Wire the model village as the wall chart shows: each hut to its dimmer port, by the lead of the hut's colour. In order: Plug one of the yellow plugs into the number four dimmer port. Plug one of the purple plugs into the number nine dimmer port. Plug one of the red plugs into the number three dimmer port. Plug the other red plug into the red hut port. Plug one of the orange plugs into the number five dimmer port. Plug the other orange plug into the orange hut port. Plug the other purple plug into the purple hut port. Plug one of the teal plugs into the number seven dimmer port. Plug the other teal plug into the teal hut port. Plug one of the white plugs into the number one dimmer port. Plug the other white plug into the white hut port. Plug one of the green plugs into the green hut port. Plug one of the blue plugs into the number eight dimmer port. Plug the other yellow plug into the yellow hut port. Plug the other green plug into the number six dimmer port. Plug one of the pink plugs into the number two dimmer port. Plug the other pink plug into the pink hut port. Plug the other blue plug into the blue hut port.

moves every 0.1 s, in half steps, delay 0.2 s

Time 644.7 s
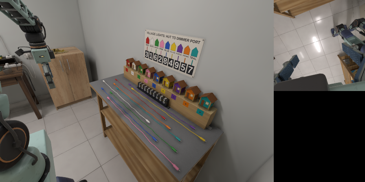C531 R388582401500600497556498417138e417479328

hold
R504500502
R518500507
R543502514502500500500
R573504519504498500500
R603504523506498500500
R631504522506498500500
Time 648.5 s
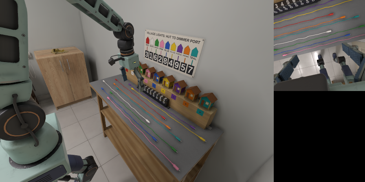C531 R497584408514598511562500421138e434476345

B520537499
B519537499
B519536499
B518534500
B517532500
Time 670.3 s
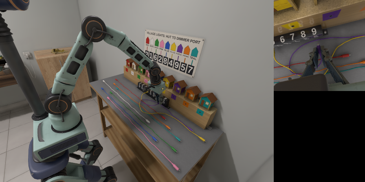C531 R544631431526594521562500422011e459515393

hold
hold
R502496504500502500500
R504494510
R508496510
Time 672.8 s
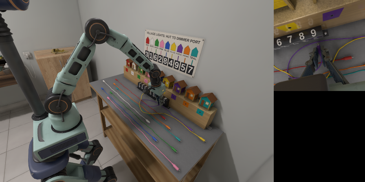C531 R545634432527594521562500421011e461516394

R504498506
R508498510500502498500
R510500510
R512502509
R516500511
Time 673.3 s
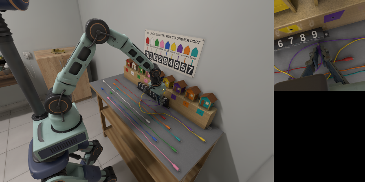C531 R546634434527594521561500421011e461516394

R517500513
R517498513
R519496517
R519496517e503508512
R517496515
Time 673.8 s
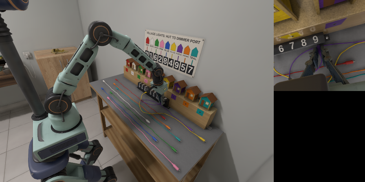C531 R549634435526595520561500421011e463519397

R510498508
R502500502
R502500502
R502500502
hold
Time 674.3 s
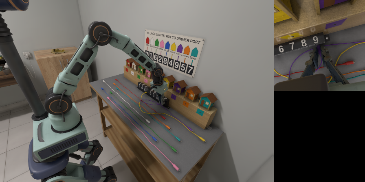C531 R549634436527594520561500421011e463519397

hold
R488500493
R475496481
R461476470
R463456470500500502500
R463440470
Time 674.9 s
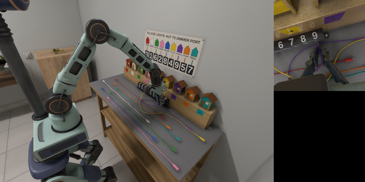C531 R545633433528594521561500421011e461517396

R470434467
R490442451
R513458435
R536478424
R550494422
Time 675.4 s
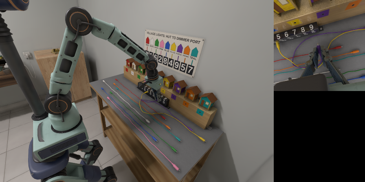C531 R539618422527594521561500421011e448508388

R558502421
R558502421
R556500418
R554500420
R556504420
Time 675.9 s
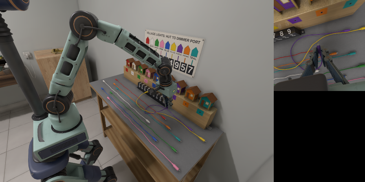C531 R553616401527594521561501421011e456511381

R551510426
R539528446
R526544463
R513552483
R504552494
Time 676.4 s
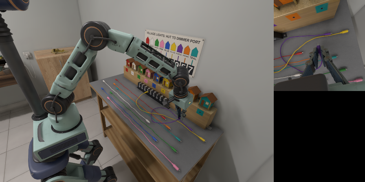C531 R566620382527594521561500421011e467518374

R500550500
R498550502
R498548500
R500546500
R500536500
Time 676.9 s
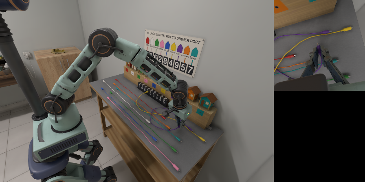C531 R567635381527594521561500421011e474524372

R498526500500500500510
R498512500
hold
hold
hold
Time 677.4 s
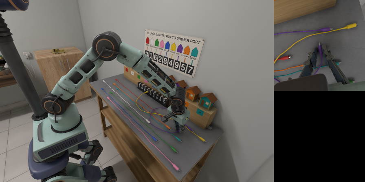C531 R567641380528594521561500421021e476526371

hold
hold
hold
R500488502
R500472502
R502458500
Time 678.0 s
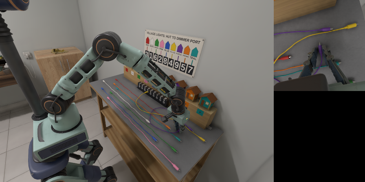C531 R567641381527594521561500421021e476525371

R504458500
R510468506
R512480511
R508492506
hold
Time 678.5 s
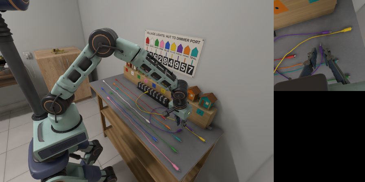C531 R567632381527594521561500421021e473523372

R502500500
hold
R500502500500502500500
R494518492500506500500e504502508
R491534486500512500500
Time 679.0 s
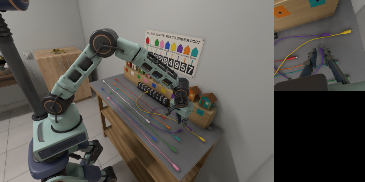C531 R569631382527594521561500421021e474523373

R493542488500512500500
R496536494500510500500
R496532498
R498524500
R500514500
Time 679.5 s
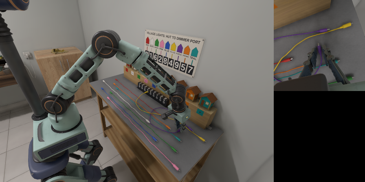C531 R567640380529594519553500415021e476525374

hold
R500510500498500500490
R500510500498500500490
R500510498500500500490
R502508494500502500488
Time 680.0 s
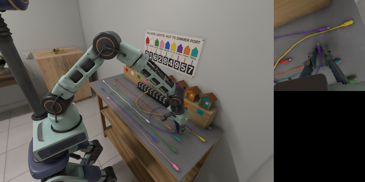C531 R567641380529594518553500415016e476525374

R502508494
hold
hold
hold
R500484498498498500500
